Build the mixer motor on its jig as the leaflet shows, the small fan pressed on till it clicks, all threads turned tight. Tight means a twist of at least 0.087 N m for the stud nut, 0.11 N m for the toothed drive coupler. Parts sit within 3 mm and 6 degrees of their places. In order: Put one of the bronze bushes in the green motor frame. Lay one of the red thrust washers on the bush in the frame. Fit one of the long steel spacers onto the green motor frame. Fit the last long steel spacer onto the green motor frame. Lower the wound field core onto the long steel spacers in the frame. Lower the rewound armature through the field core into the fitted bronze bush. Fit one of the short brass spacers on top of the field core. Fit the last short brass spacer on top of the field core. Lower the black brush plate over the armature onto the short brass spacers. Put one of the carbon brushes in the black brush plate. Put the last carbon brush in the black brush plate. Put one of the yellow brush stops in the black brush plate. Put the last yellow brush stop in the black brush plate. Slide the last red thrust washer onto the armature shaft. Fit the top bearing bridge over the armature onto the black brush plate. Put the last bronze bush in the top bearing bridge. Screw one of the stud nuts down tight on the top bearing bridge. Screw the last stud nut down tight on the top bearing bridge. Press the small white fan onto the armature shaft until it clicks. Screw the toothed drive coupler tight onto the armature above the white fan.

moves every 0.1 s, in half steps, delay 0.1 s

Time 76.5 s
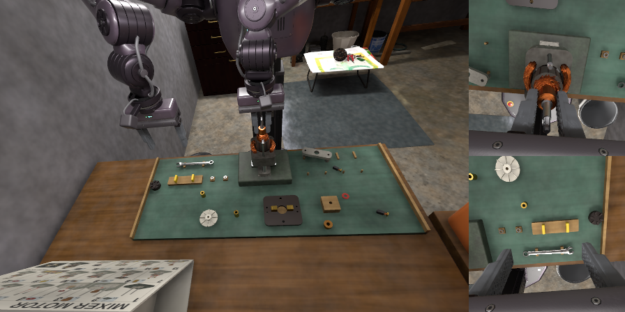C547 R444599359500600500400500502080e407507420 L507607372500600500400500503021e575506384

L502506502500500500500
hold
hold
hold
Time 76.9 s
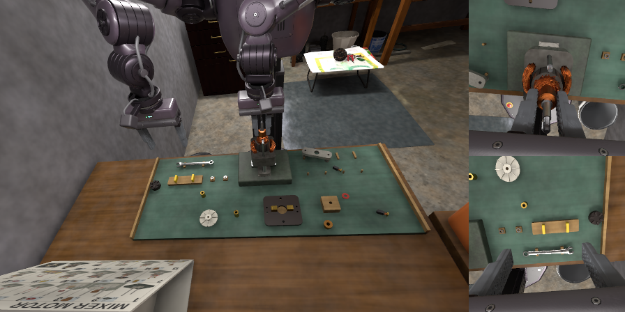C547 R444599359500600500400500502080e407507420 L507608372500600500400500503021e575507383

hold
hold
L502496504
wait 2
L502504504
L502512504
L502514504
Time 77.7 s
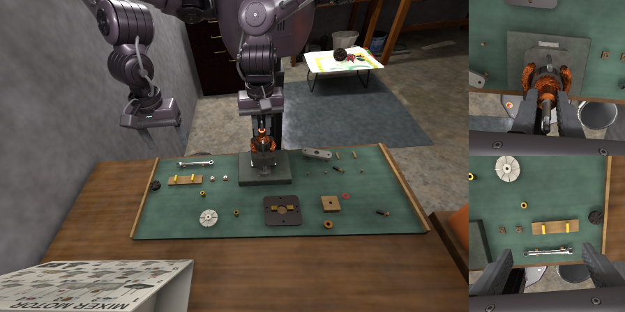C547 R444599359500600500400500502080e407507420 L507609373500600500400500503021e574508383

L502512502
L502506502
hold
hold
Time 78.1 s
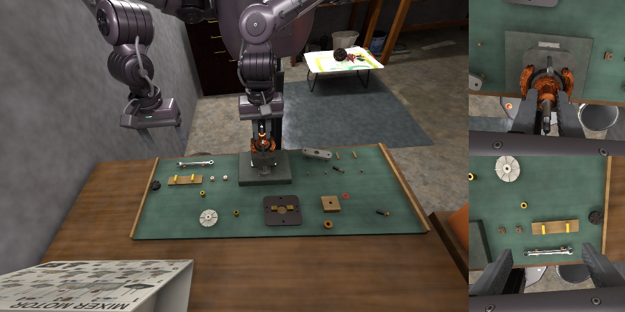C547 R444599359500600500400500502080e407507420 L507612373500600500400500503021e574509382

L502504502
L502510502
L502512502
L502510502
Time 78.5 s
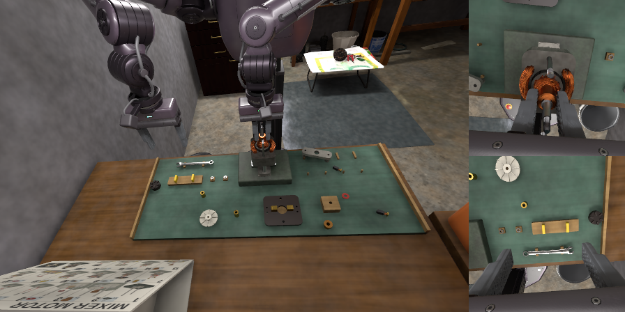C547 R444599359500600500400500502080e407507420 L507614373500600500400500503021e573510382

L502504502
hold
hold
L502500504500500500510
L502500504500500500509
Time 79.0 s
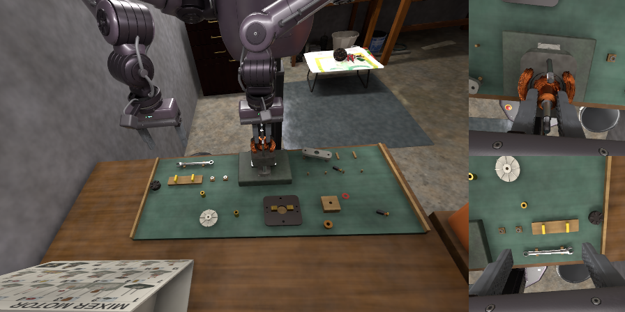C547 R444599359500600500400500502080e407507420 L507616373500600500400500503021e573511381

hold
hold
hold
hold
R504500502500500500460 L502494502
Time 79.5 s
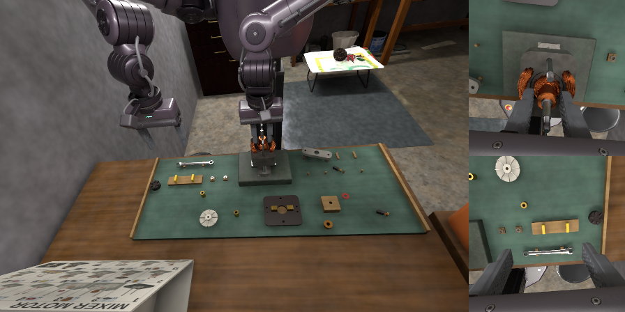C547 R444599359500600500400500502080e407507420 L507616373500600500400500503030e573511381

R518514492500500500460 L502474502
R534530482500500500460 L502452502
R550544469500500500460e533528442 L504438500
R562554461500500500465e541538431 L508430500
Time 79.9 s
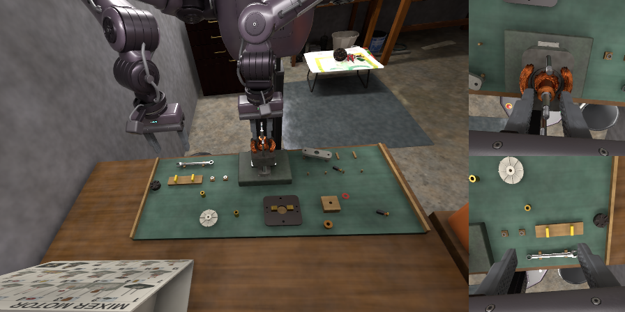C547 R449604356500600500400500502056e411510412 L507609373500600500400500503030e575507384

R566562461e551536431 L530440496
R566562461e551546435 L554456489
R568560459e555552439 L578472483
R568560459 L592484479e572490523
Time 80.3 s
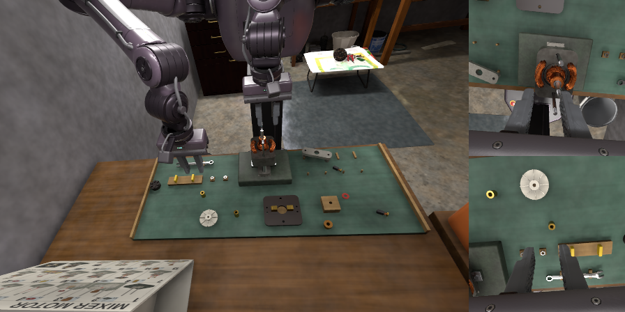C547 R463618346500600501400500503028e422520398 L515597370500600500400500503030e587501388

R566560459 L596488479e574492525
R564560459498502500500 L596488479e570498527
R560558463 L596492479e568502529
R552552467498500500500 L596496479e562504531
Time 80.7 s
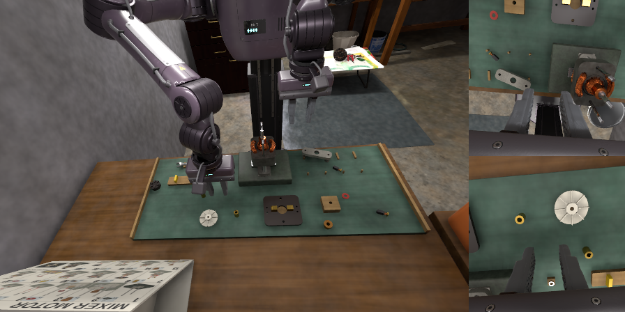C547 R476631337500600501400500503028e434527389 L534595365500600500400500503030e600500393

R534542480 L596502479
R516534492 L592508479
R504518498 L586512481
L578516483
